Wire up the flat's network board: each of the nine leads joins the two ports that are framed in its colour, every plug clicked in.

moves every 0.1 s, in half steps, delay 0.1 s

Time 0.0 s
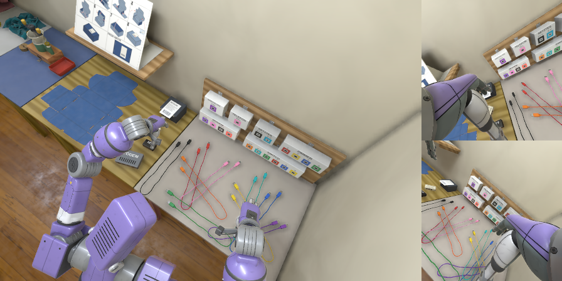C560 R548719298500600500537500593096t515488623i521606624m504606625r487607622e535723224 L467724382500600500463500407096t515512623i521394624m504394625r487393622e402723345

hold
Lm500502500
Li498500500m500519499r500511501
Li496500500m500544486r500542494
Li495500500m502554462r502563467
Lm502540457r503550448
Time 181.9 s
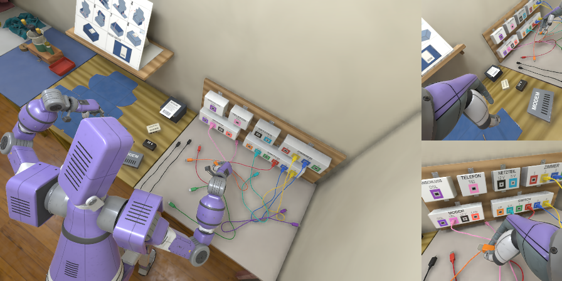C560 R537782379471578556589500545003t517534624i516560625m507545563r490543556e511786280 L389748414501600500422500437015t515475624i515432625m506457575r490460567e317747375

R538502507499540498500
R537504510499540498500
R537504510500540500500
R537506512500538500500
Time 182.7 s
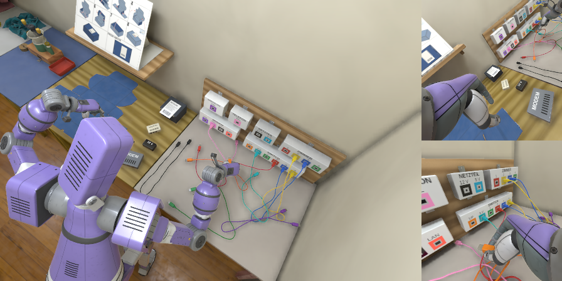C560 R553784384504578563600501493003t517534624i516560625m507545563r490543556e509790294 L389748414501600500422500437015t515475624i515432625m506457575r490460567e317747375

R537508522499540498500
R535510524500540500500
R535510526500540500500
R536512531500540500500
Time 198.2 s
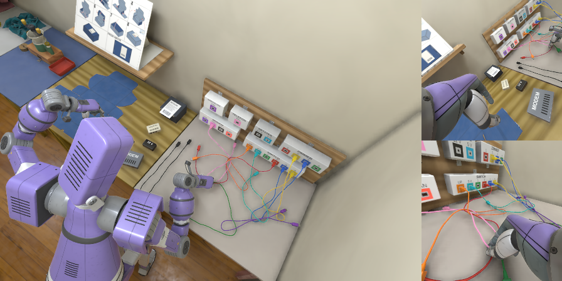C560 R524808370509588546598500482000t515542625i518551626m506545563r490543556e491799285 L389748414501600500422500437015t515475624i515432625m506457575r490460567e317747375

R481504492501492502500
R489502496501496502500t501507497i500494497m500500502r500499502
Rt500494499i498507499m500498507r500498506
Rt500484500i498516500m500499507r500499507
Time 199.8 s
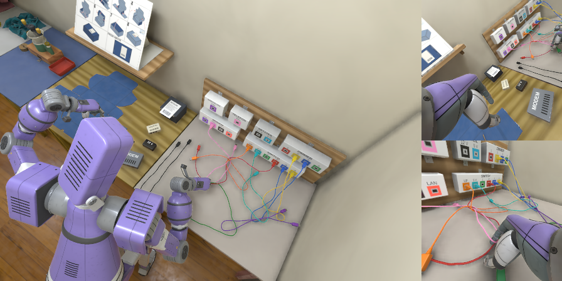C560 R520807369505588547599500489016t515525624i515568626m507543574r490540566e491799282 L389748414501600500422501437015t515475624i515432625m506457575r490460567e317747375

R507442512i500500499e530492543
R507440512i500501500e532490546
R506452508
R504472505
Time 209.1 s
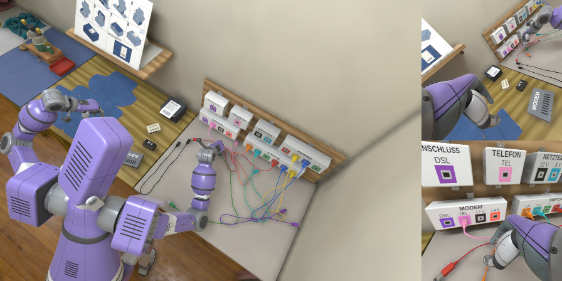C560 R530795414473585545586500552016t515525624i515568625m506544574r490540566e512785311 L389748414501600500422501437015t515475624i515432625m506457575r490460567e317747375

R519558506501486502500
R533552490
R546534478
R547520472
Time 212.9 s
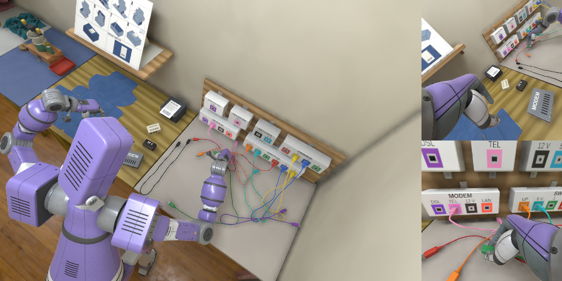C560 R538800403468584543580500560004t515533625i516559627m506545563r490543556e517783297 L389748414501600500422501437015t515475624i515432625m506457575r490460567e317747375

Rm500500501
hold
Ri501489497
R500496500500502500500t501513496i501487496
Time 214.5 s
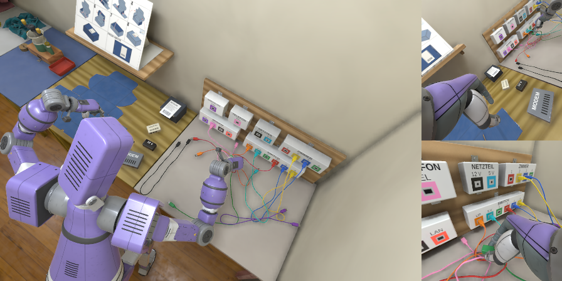C560 R560786388498583555600502501004t515533625i516558626m506545563r490543556e516783298 L389748414501600500422501437015t515475624i515432625m506457575r490460567e317747375

R572498469502540499500e510490513
R571502474500540500500t502517495i503483494e512488519
R573502480500540500500t502516495i503484495e510486530
R570506487500540500500e506486538
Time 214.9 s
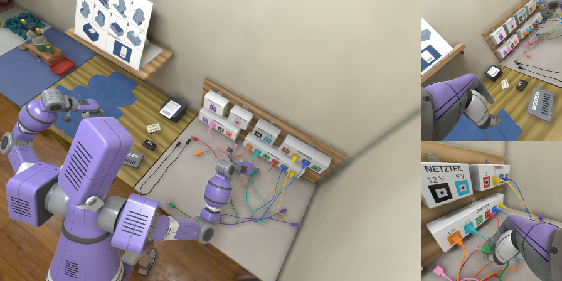C560 R575786382514583554596502472004t515533625i516558626m506545563r490543556e518781302 L389748414501600500422501437015t515475624i515432625m506457575r490460567e317747375

R568508497502540499500t502517495i503482494e505484546
R565512506502538499500t502520493i503480492
R560514517502532499500t502523492i503477491
R556514528499524498500t503525491i503475489
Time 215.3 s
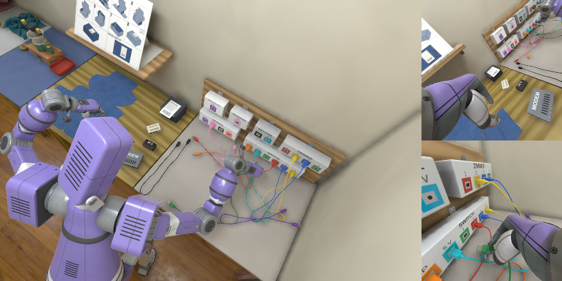C560 R588787382527582550586502450004t515533625i517558627m506545562r490543556e519779310 L389748414501600500422501437015t515475624i515432625m506457575r490460567e317747375

R544512532499514498500t504528489i503473487
R530508530t505530487i504470485
R516506521
Ri505471486
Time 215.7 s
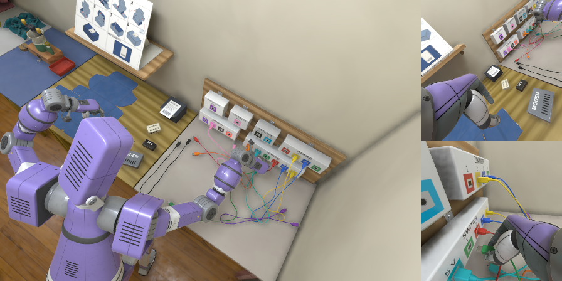C560 R599790388533582546580502440003t514533625i516557626m506545562r490543556e520772322 L389748414501600500422500437015t515475624i515432625m506457575r490460567e317747375

R500500500t504523492i504479491r500501500
Rt503516495i503485494
hold
Rt502516495
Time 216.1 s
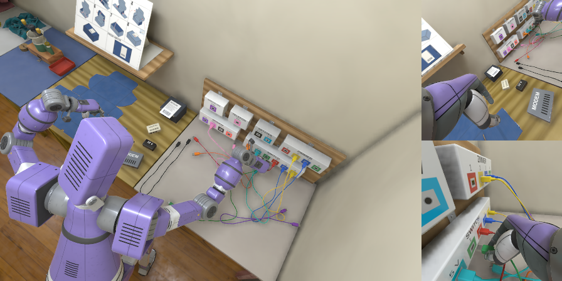C560 R599790388533582546580502440003t515533625i516558626m506545562r490543556e520772322 L389748414501600500422501437015t515475624i515432625m506457575r490460567e317747375

hold
hold
hold
hold
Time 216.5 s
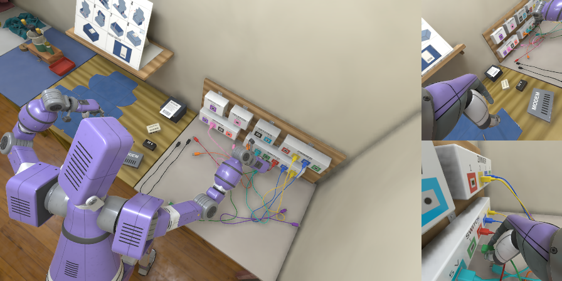C560 R599790388533582546580502440004t516533625i517559626m506545562r490544556e520772322 L389748414501600500422501437015t515475624i515432625m506457575r490460567e317747375

hold
hold
hold
hold
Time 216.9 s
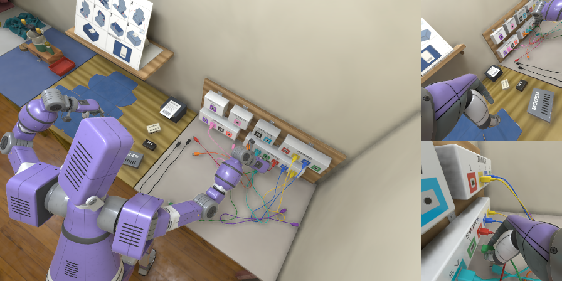C560 R599790388533582546580502440004t516533625i517559626m506545562r490544556e520772322 L389748414501600500422501437015t515475624i515432625m506457575r490460567e317747375

hold
R501500504496500495500
R502500509492500493500
R502500509490500490500
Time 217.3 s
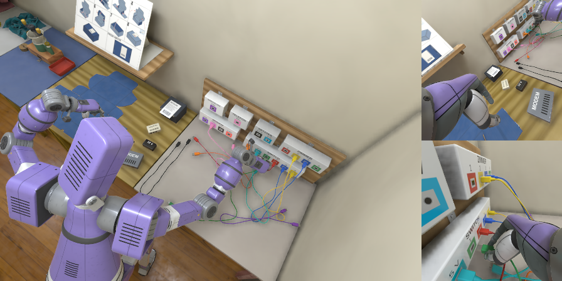C560 R599790389535582545580499440004t516533625i517559626m506545562r490544556e519772323 L389748414501600500422501437015t515475624i515432625m506457575r490460567e317747375

R502498509490500490500
R503498508
R503498508
R505502506
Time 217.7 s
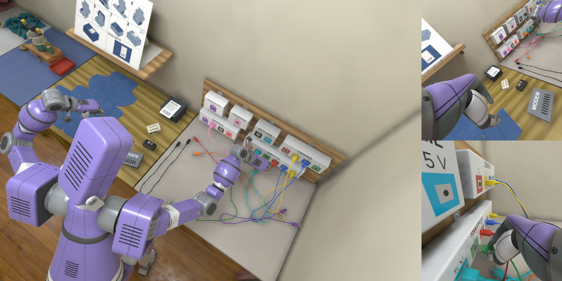C560 R600790390539583541580492440004t516533625i517559626m506545562r490544556e519771325 L389748414501600500422500437015t515475624i515432625m506457575r490460567e317747375

R505502506
R503500508
R503500508
hold
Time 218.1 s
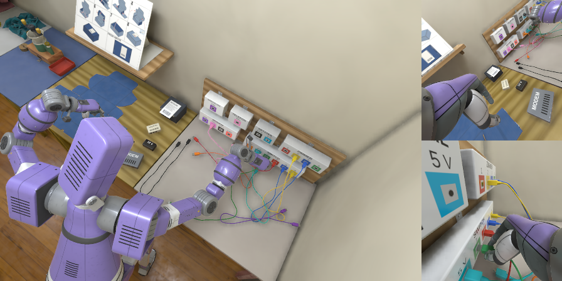C560 R600790391539583541580492440004t516533625i517559626m506545562r490544556e519770326 L389748414501600500422501437015t515475624i515432625m506457575r490460567e317747375

Rt503517495i502482494
R501500502t503520493i502480492
Rt504522492i503477491
Rt504525491i504474489
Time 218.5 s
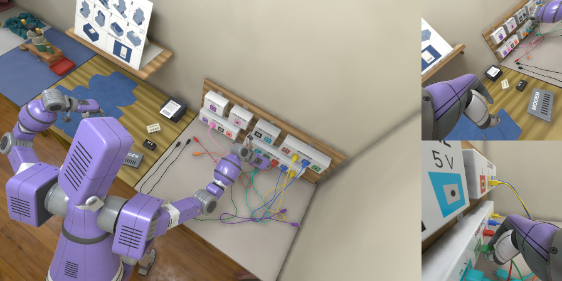C560 R601790392539583541580492440003t515533625i516559626m506545562r490544556e519770327 L389748414501600500422501437015t515475624i515432625m506457575r490460567e317747375

Rt504522492i504477491
Rt504525491i505475490
Rt504527489i503472487
Rt504530487i504470485
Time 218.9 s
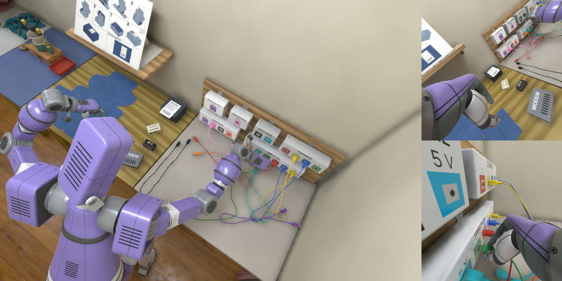C560 R601790392539583541580492440003t515534625i518558627m506545562r490544556e519770327 L389748414501600500422501437015t515475624i515432625m506457575r490460567e317747375

Ri506470486
hold
hold
hold
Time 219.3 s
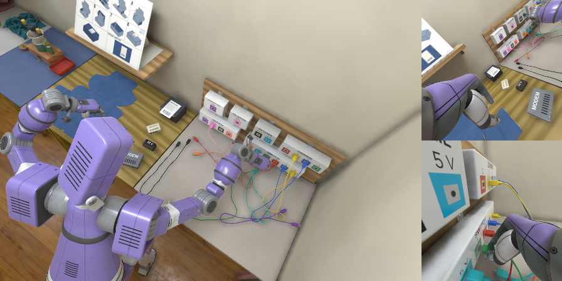C560 R601790392539583541580492440003t515534625i516558626m506545562r490544556e519770327 L389748414501600500422501437015t515475624i515432625m506457575r490460567e317747375

hold
hold
hold
R502500506t506532486i507467483
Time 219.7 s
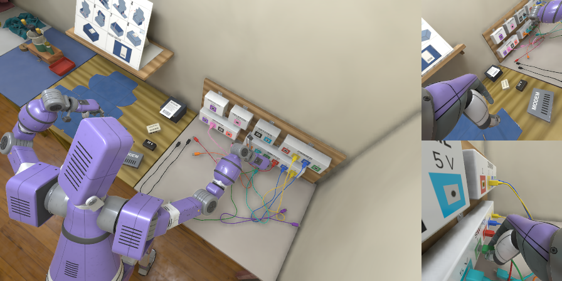C560 R601790392539583541580492440003t515534625i516558626m506545562r490544556e519770327 L389748414501600500422501437015t515475624i515432625m506457575r490460567e317747375

R502500509t506535484i508465481
R502500513
R504500515t506535483
R504500515
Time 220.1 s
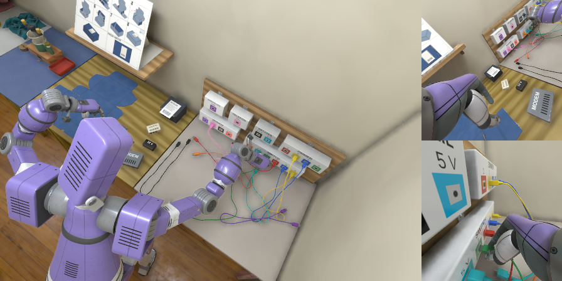C560 R601790393539583540580492440002t515534625i516558626m506545562r490544556e519769329 L389748414501600500422501437015t515475624i515432625m506457575r490460567e317747375

R504500515
hold
hold
hold
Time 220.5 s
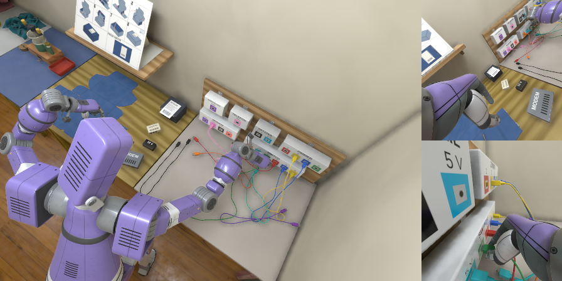C560 R601790394539583540579492440002t514536624i515559627m506545562r490544556e519768330 L389748414501600500422501437015t515475624i515432625m506457575r490460567e317747375

hold
R503500510502498499500
Rt507533485
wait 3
R502500513
R504500515
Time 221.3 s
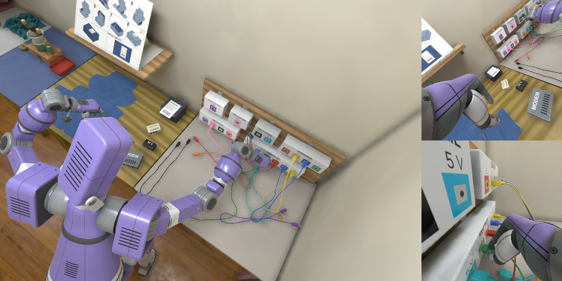C560 R602790394539583540579492440002t514535624i515559627m506545562r490544556e519768330 L389748414501600500422501437015t515475624i515432625m506457575r490460567e317747375

hold
R502500513
hold
hold
hold
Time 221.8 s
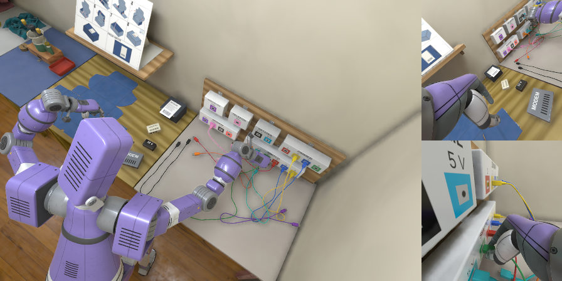C560 R602790394539583540579492440002t514535624i515559627m506545562r490544556e519767330 L389748414501600500422501437015t515475624i515432625m506457575r490460567e317747375

R502500513
R504500515
R504500515
hold
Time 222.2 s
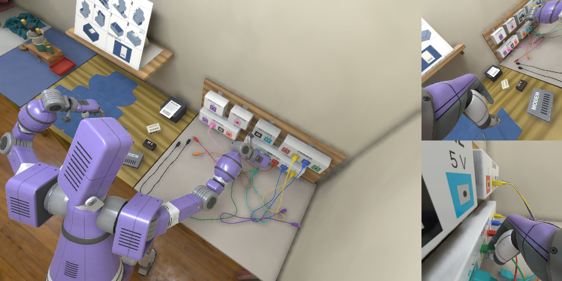C560 R602790395539583540579492440002t514536624i515560627m506545562r490544556e519767331 L389748414501600500422501437015t515475624i515432625m506457575r490460567e317747375

R499500508
R496498501t506525490i506471487
Rt502509498i502489497
Rt499499500i500501500
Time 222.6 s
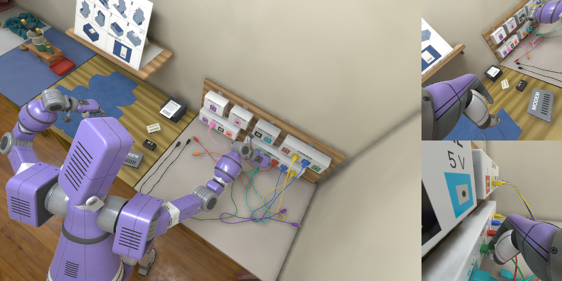C560 R602790394539583541580492440002t514535624i515560627m506545562r490544556e519768330 L389748414501600500422500437015t515475624i515432625m506457575r490460567e317747375

Rt499499500
R500500503t500498499i500500499
Rt500497500i500500499
Rt500494500i499503499m500500502r500499501
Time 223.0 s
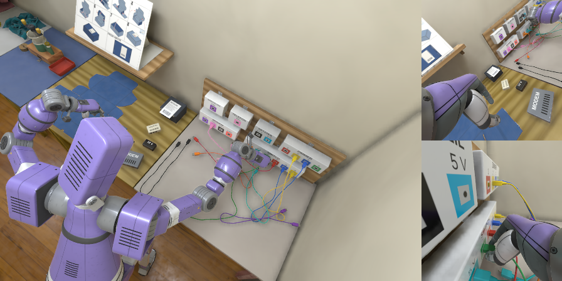C560 R602790395539582541580492440006t513533624i515564627m506545562r490544556e519768330 L389748414501600500423501437015t515475624i515432625m506457575r490460567e317747375

Rt501491500i500508498r500499505
Rt501493500i500507498m500499507r500499505
Ri500503499m500499504r500499505
Rt501499500i500499500m500499508r500499505
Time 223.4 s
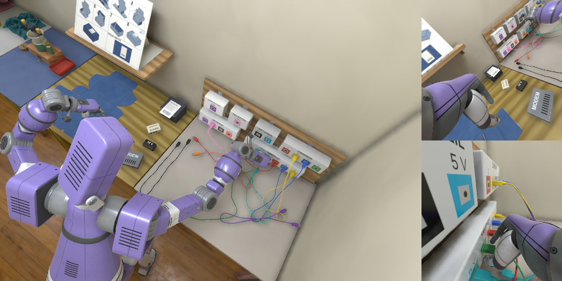C560 R602790395539582541580492440017t514525624i515571625m506544568r490542561e519768330 L389748414501600500422501437015t515475624i515432625m506457575r490460567e317747375

Ri500498501m500500502r500499504
R498498497m500500502r500499503
R489488486m500500502
R478474471500498500500i500499500m500500502
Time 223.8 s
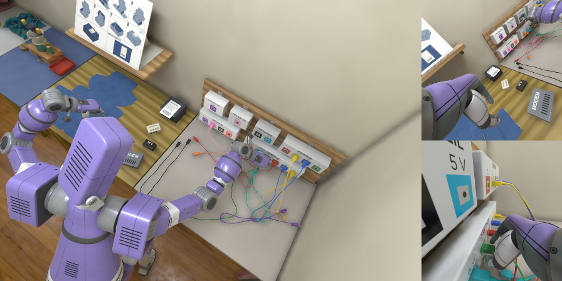C560 R601789394539582541580492440016t515525624i515569626m506543571r490541566e519769329 L389748415501600500422500437015t515475624i515432625m506457575r490460567e317747375

R464460455501496502500m500500502e510528443
R453454440504494502500m500500502e510532427
R460468423508498501500e505536414
R477494412513502500500
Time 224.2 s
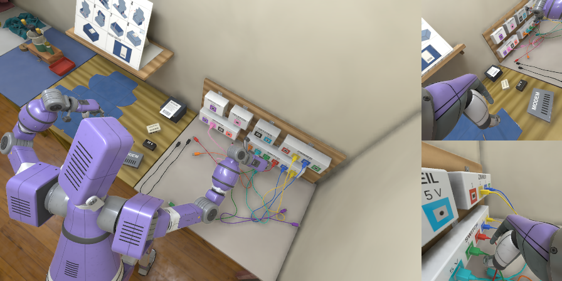C560 R593781382538581545581494442016t515525624i515569626m506543574r490541566e521775315 L389748414501600500422501437015t515475624i515432625m506457575r490460567e317747375

R500534420511508502500
R518564437506510505500
R519580458502510506500
R515576476501508504500
